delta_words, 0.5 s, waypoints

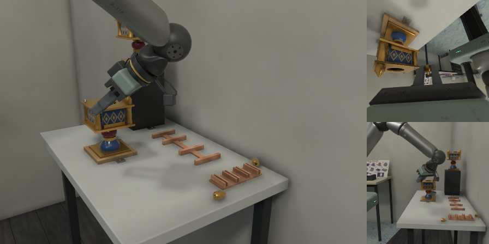R -187 202 685, -74 66 14, -20 -2 -98, 16. Base. Camera 357, 0 32 95, 100 -1 0

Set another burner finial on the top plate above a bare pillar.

R left 11 up 17 away 40 tipaway 5 ccw 1 tipleft 19 close 16 B500500500
